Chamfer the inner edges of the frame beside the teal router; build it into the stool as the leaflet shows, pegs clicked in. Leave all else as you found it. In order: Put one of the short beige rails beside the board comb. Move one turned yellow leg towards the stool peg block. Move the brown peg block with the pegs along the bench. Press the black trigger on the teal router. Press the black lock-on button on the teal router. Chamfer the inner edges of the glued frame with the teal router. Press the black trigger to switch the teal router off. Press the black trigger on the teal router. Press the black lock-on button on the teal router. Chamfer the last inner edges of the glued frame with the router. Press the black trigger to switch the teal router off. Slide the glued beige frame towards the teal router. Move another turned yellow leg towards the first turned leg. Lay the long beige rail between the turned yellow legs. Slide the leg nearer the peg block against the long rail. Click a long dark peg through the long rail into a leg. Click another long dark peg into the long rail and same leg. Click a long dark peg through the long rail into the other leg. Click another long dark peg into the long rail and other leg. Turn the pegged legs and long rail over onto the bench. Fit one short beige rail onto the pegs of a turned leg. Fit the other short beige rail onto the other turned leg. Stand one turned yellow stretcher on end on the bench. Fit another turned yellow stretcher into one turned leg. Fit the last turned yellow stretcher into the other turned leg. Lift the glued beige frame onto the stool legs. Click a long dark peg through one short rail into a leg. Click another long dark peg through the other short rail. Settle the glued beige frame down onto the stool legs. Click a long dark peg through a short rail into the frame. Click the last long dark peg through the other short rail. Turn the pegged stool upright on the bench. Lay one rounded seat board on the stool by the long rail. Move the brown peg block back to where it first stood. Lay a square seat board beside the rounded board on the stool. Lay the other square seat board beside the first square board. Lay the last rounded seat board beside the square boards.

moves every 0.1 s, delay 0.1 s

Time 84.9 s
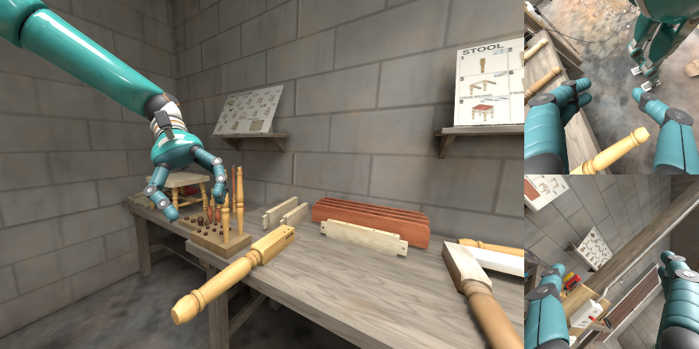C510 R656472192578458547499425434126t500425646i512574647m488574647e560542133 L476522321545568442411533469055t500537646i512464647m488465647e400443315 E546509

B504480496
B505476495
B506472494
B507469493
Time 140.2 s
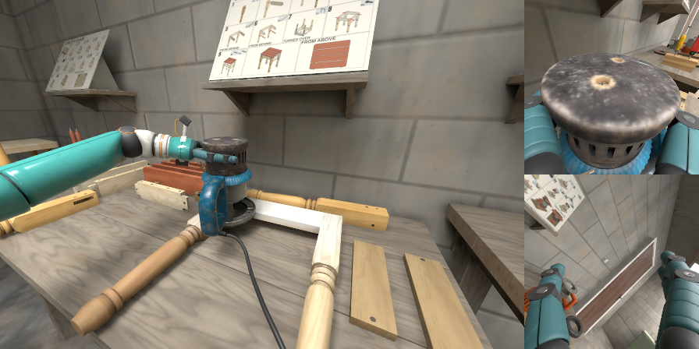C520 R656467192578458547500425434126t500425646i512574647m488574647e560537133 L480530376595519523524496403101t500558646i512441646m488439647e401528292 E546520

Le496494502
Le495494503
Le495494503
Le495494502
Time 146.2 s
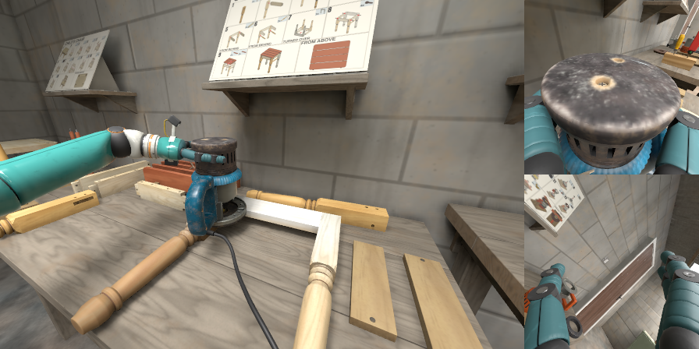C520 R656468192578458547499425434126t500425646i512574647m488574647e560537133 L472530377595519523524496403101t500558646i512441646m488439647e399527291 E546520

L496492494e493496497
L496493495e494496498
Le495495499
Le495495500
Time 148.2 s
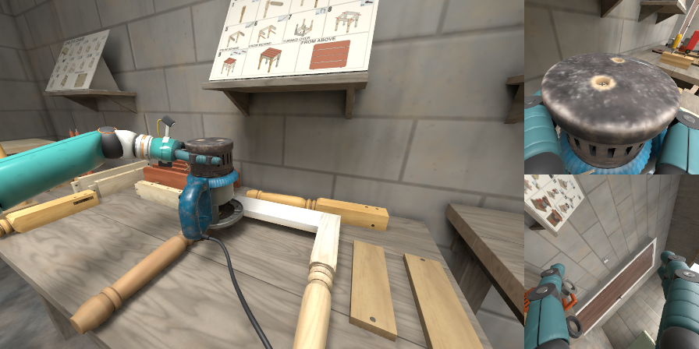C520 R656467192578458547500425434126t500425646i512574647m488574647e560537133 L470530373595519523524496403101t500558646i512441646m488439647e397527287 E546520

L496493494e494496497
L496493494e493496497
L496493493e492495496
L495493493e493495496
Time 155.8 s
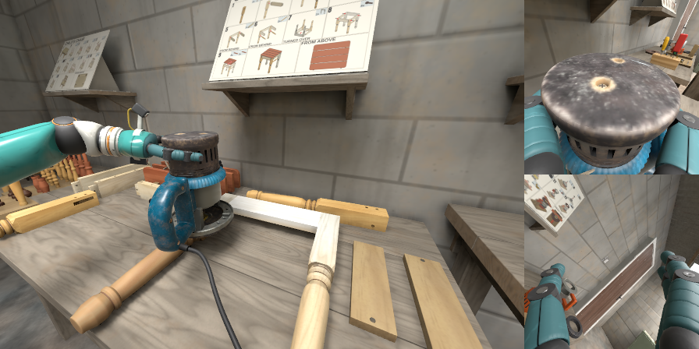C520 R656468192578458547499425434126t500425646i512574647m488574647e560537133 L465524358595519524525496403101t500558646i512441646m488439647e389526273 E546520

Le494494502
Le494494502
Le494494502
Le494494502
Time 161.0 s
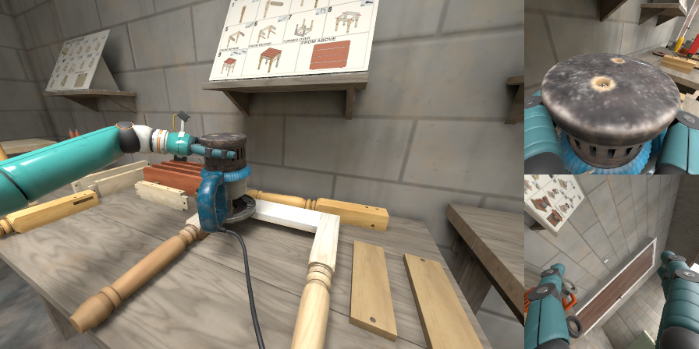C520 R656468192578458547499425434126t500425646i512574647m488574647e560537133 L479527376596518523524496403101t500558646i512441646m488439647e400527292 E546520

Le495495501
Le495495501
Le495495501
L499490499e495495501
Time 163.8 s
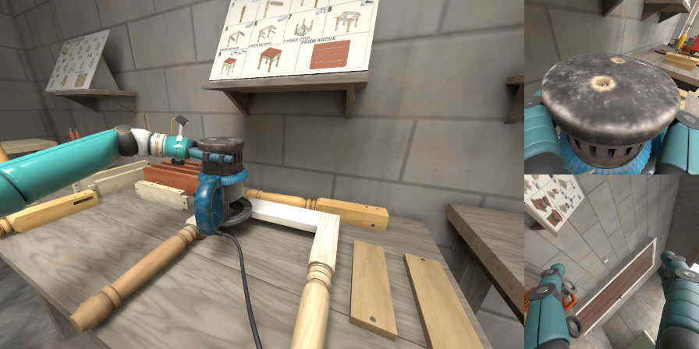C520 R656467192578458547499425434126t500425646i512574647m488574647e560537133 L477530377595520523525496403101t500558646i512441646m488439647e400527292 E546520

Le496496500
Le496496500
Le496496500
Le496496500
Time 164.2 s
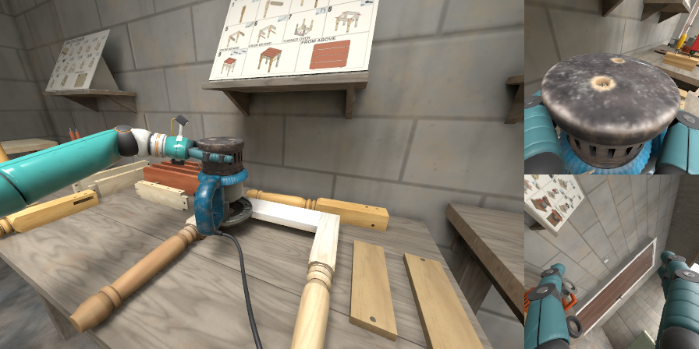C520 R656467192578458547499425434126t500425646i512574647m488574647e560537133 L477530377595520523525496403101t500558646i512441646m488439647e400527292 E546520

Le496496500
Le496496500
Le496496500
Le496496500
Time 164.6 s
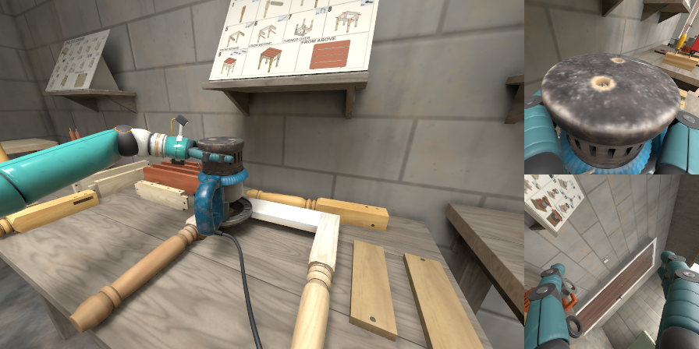C520 R656467192578458547499425434126t500425646i512574647m488574647e560537133 L477530377595520523525496403101t500558646i512441646m488439647e400527292 E546520

Le496496500
Le496496500
Le496496500
Le496496500
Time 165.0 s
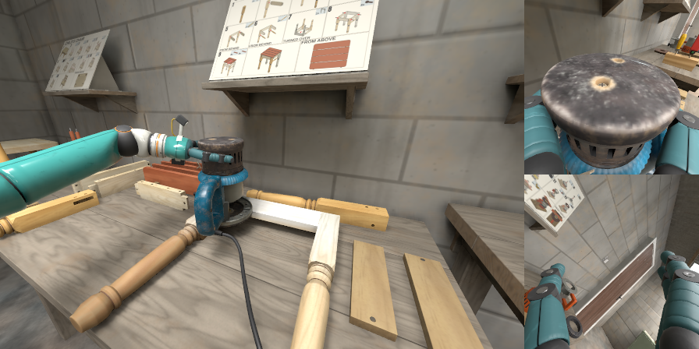C520 R656467192578458547499425434126t500425646i512574647m488574647e560537133 L477530377595520523525496403101t500558646i512441646m488439647e400527292 E546520

Le496496500
Le496496500
Le496496501
Le497495501
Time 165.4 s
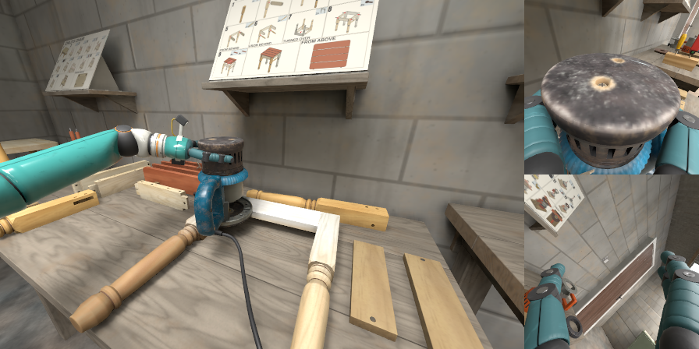C520 R656467192578458547499425434126t500425646i512574647m488574647e560537133 L477530377595520523525496403101t500558646i512441646m488439647e400527292 E546520

L498492501e497495502
L498492503e497495504
L498492504e497495505
L497492504e498495505
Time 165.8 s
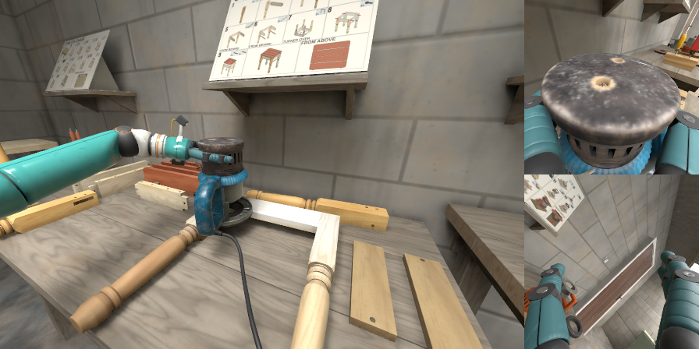C520 R656468192578458547500425434126t500425646i512574647m488574647e560537133 L477530378595520523524496403101t500558646i512441646m488440647e401527292 E546520

L497492505e498494504
L497492505e498494505
L497492505e498495505
L497492505e498495505
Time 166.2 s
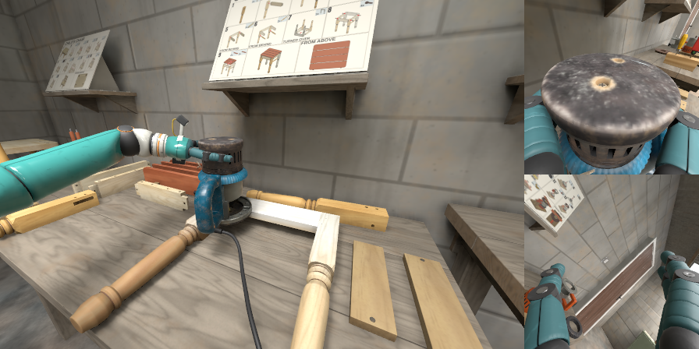C520 R656467192578458547499425434126t500425646i512574647m488574647e560537133 L476530380595520523524496403101t500558646i512441646m488440647e401527294 E546520

L497492505e498494505
L497492505e499494505
L497492505e499494505
L497492505e498494505
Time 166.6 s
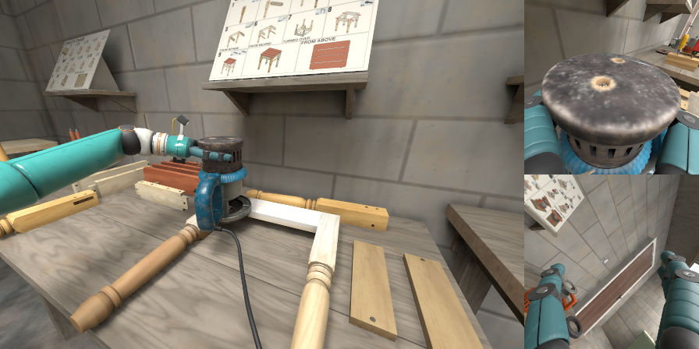C520 R656467192578458547499425434126t500425646i512574647m488574647e560537133 L476530382595520523524496403101t500558646i512441646m488440647e402526295 E546520

L497492505e499495505
L497492505e498494505
L497492505e498494505
L497492506e499494506
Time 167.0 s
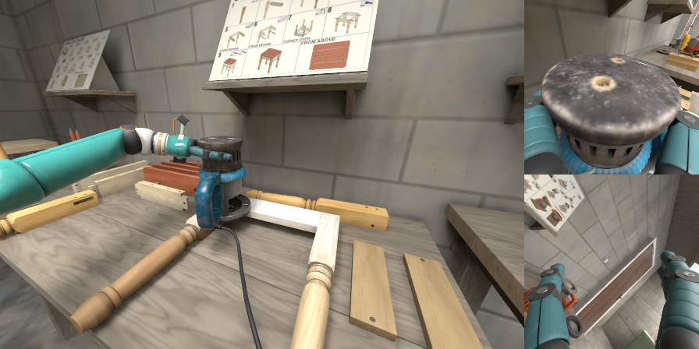C520 R656468192578458547500425434126t500425646i512574647m488574647e560537133 L475530384595520523524496403101t500558646i512441646m488440647e403526297 E546520

L496492506e499494506
L497492505e498494505
L497492505e499495505
L497492504e499495504
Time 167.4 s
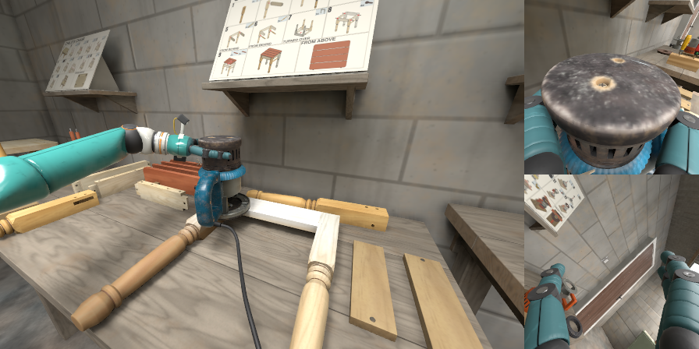C520 R656467192578458547499425434126t500425646i512574647m488574647e560537133 L475530386595520523524496403101t500558645i512441646m488440647e404525299 E546520

L497492504e499495503
Le498495503
L498493502e497495502
Le496495502
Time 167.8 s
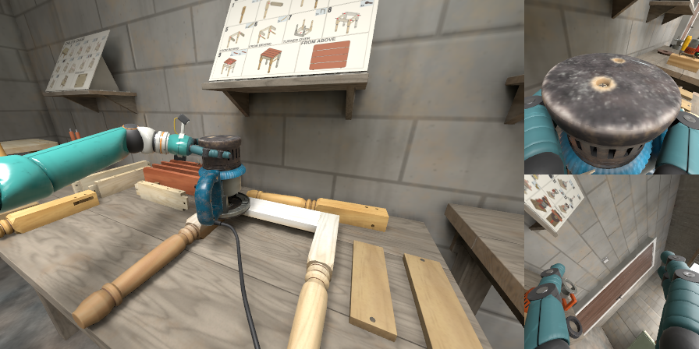C520 R656467192578458547499425434126t500425646i512574647m488574647e560537133 L474530387595520523524495403101t500559645i512441646m488440647e405525300 E546520

Le497496502
Le497496501
L498492501e497496501
Le497496501
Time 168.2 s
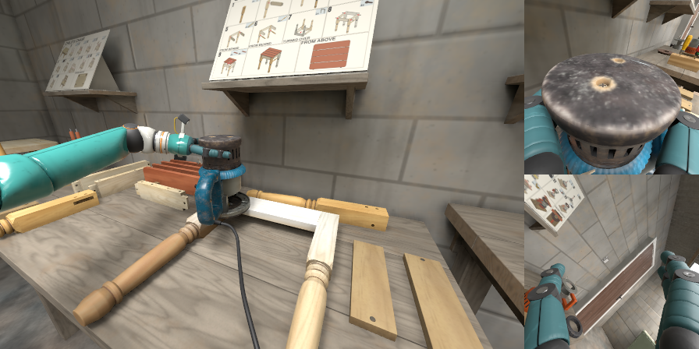C520 R656467192578458547500425434126t500425646i512574647m488574647e560537133 L474530387595520523524496403101t500559645i512441646m488440647e404524300 E546520

Le497496501
Le497495501
Le497495501
Le497496501
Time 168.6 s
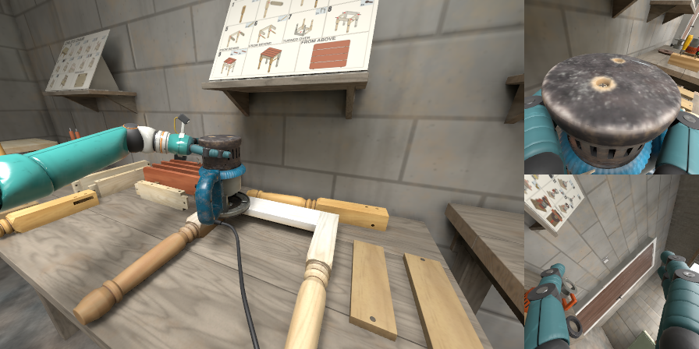C520 R656467192578458547499425434126t500425646i512574647m488574647e560537133 L474530387595520523525496403101t500559645i512441646m488440647e404524300 E546520

L499492499e497496501
L501492498e497497500
L502492498e497497500
L503492497e497497500
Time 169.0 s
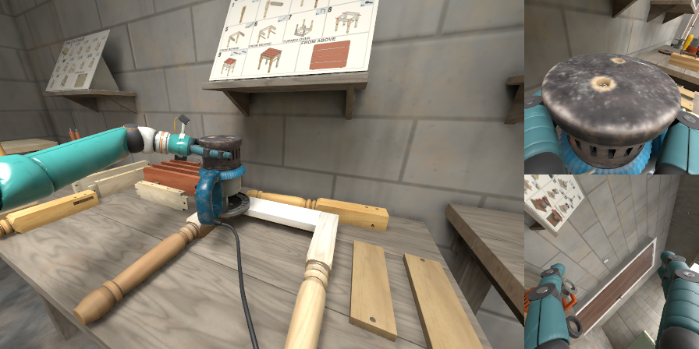C520 R656467192578458547499425434126t500425646i512574647m488574647e560537133 L475530387595520523525496403101t500558645i512441646m488440647e405525300 E546520

L505492497e497497500
L505492497e498498500
L505492496e498498500
L504492496e497497500
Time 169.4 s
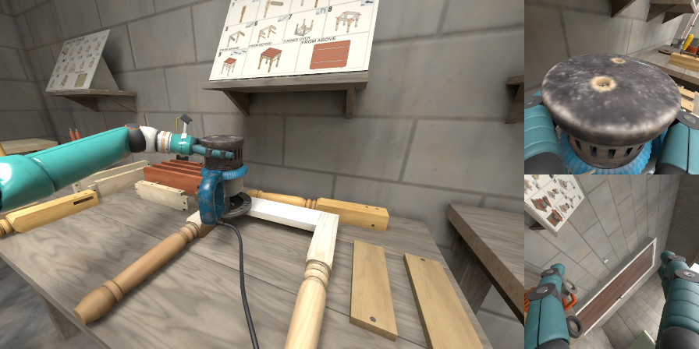C520 R656467192578458547499425434126t500425646i512574647m488574647e560537133 L476530387595520523525497403101t500558645i512441646m488440647e405525300 E546520

L504492497e497497500
L504492497e498497500
L505492496e498498500
L505492496e497498500
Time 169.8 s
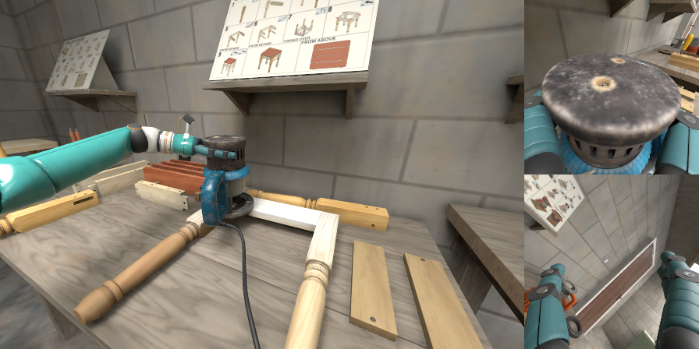C520 R656467192578458547499425434126t500425646i512574647m488574647e560537133 L478530386595520524525497403101t500558645i512441646m488440647e405526299 E546520

L505492496e497497500
L505492497e498497501
L504493497e498497501
L504493496e497497500
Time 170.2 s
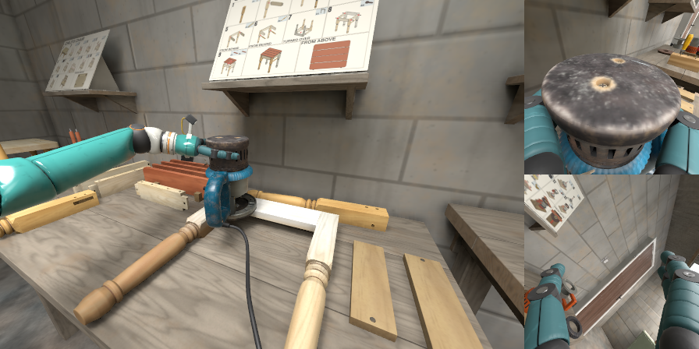C520 R656467192578458547499425434126t500425646i512574647m488574647e560537133 L480530385595520523524497403101t500558645i512441646m488440647e405526299 E546520

L505493496e497497500
L505493496e498497501
L504493497499501501500e498497501
L503493498e497497501
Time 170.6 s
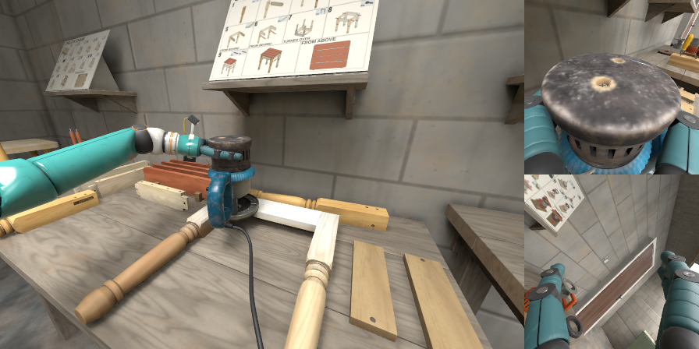C520 R656468192578458547499425434126t500425646i512574647m488574647e560537133 L482530384595520523525497403101t500558645i512441646m488440647e406527299 E546520

L501493498e497497501
Le497497500
Le497496500
Le496496501
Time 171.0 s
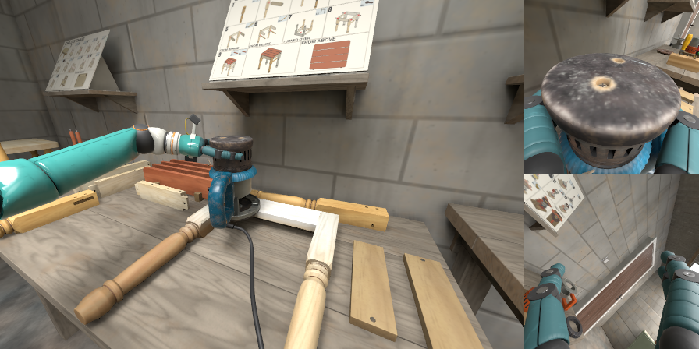C520 R656467192578458547499425434126t500425646i512574647m488574647e560537133 L483530384595520523524497403101t500558645i512441646m488440647e406527299 E546520

Le496496501
Le497497501
Le497497500
Le497496501
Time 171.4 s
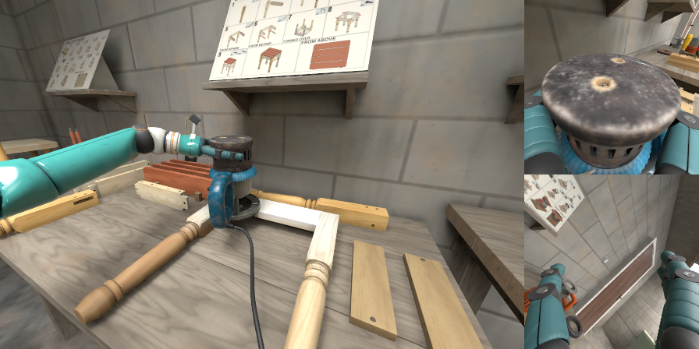C520 R656467192578458547499425434126t500425646i512574647m488574647e560537133 L483530384595520523524497403101t500558645i512441646m488440647e406526299 E546520

Le496495501
Le496496501
Le497497501
L502493498e497497500
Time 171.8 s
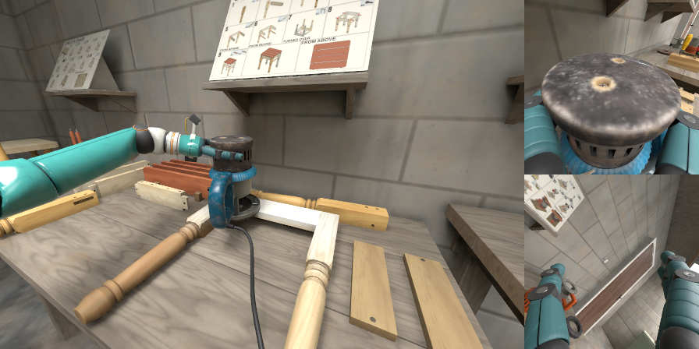C520 R656467192578458547499425434126t500425646i512574647m488574647e560537133 L483530384595520523524497403101t500558645i512441646m488440647e406526299 E546520

L503493497e497497500
L504493497e498497500
L505493497e498497500
L506493496e498498500
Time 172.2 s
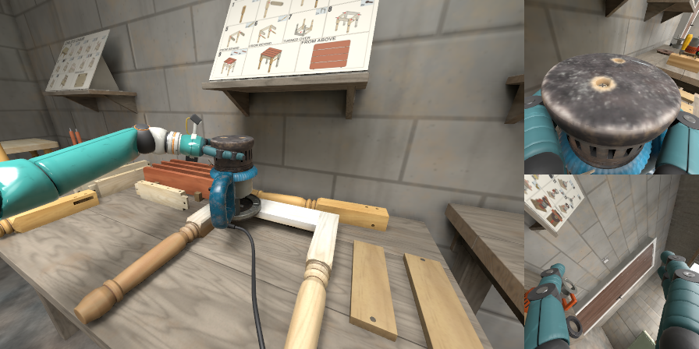C520 R656467192578458547499425434126t500425646i512574647m488574647e560537133 L484530384595520523524497403101t500558645i512441646m488440647e406527299 E546520

L506493496e497498500
L505493496e497497501
L505493497e498497501
L505493497e498497501
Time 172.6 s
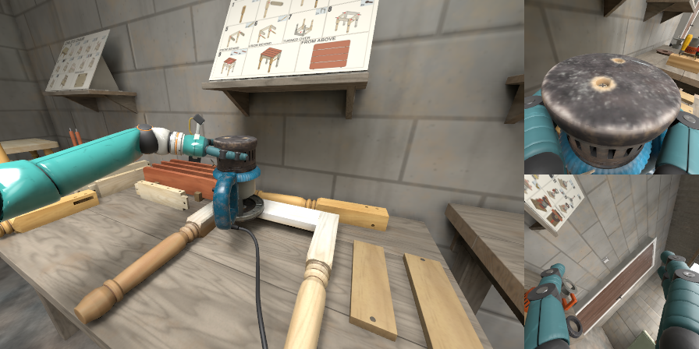C520 R656467192578458547500425434126t500425646i512574647m488574647e560537133 L486530383595520523524497403101t500558645i512441646m488440647e406527298 E546520

L505493496e498497501
L505493496e498497500
L506493496e498497501
L506493497e498498501
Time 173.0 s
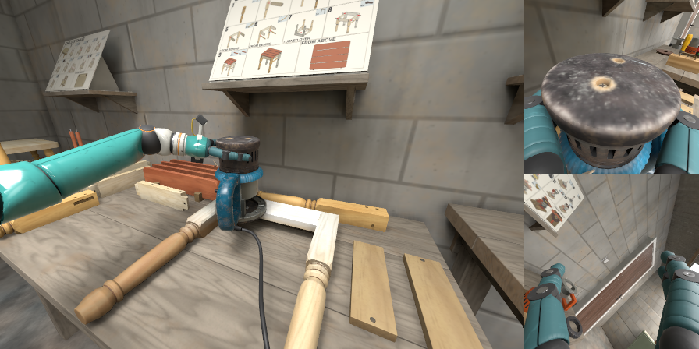C520 R656468192578458547499425434126t500425646i512574647m488574647e560537133 L488530382595520523524497403101t500558645i512441646m488440647e407528298 E546520

L505493497e498498502
L505493496e497497501
L506493496e498497501
L506493496e498497501
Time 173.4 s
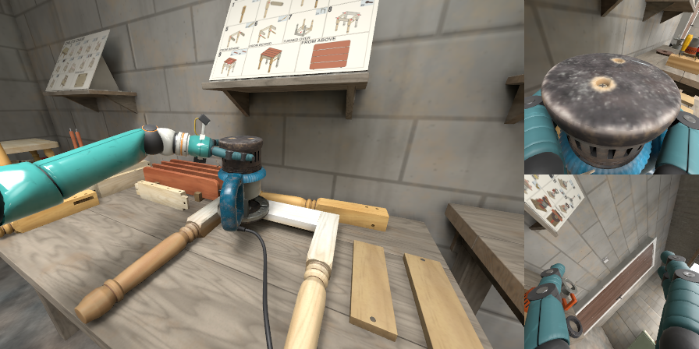C520 R656467192578458547499425434126t500425646i512574647m488574647e560537133 L490530381595520523524497403101t500558645i512441646m488440647e407528298 E546520

L505493497e498497502
L505493497e498497502
L505493497499501501500e498497502
L505493496e498497502
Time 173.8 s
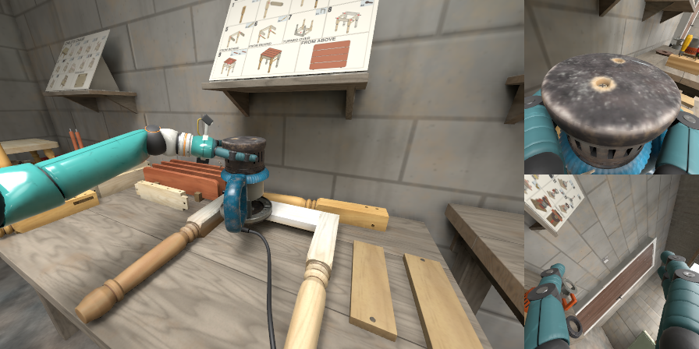C520 R656467192578458547499425434126t500425646i512574647m488574647e560537133 L492530380595520523524497403101t500558645i512441646m488440647e408528298 E546520

L506493496e498497501
L506493496e498497501
L506493496e498497502
L505493497e497497502
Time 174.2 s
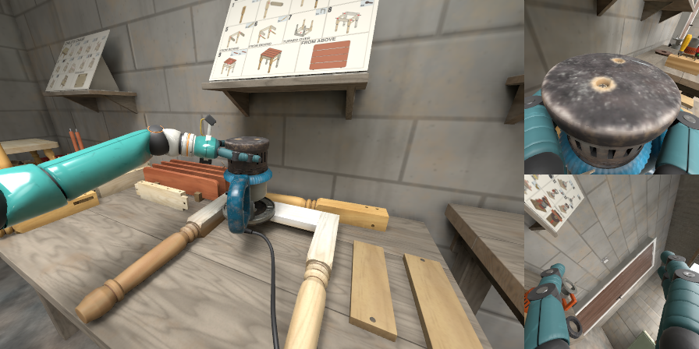C520 R656467192578458547499425434126t500425646i512574647m488574647e560537133 L494530379595520522523497403101t500558645i512441646m488440647e408529298 E546520

L505493497e498497502
L505493497e498497502
L506493496e498497502
L506493496e498497502
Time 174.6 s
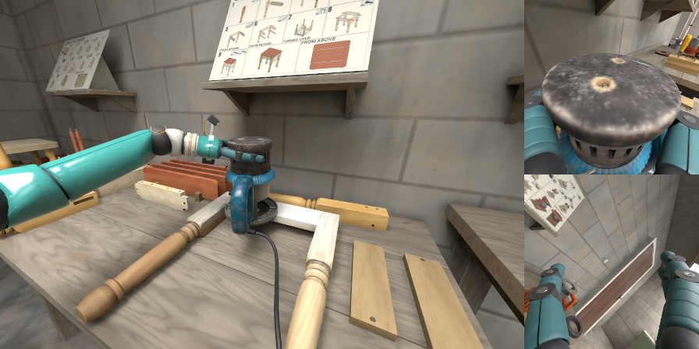C520 R656467192578458547499425434126t500425646i512574647m488574647e560537133 L496530378595520522523497403101t500558645i512441646m488440647e409529298 E546520

L505493497e498496502
L505493497e498496502
L505493497e498497502
L506493496e498497502
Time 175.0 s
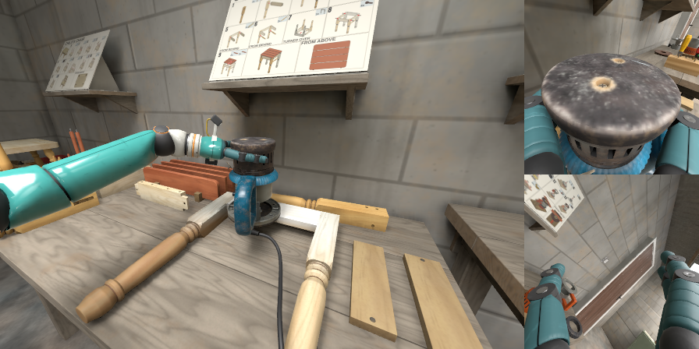C520 R656467192578458547499425434126t500425646i512574647m488574647e560537133 L498530378595520522523497403101t500558645i512441646m488440647e409529298 E546520

L505493496e498497502
L504493497e498497502
L503493498e497497502
L502493498e497496502
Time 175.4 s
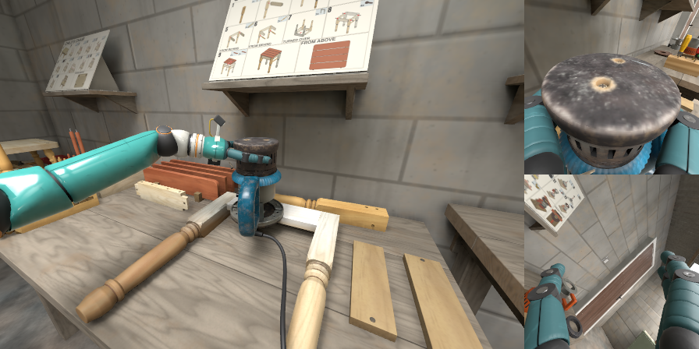C520 R656468192578458547499425434126t500425646i512574647m488574647e560537133 L500530377595520522523497403101t500558645i512441646m488440647e410530298 E546520

L501493498499501501500e497496502
Le497496502
Le496496502
Le496496502
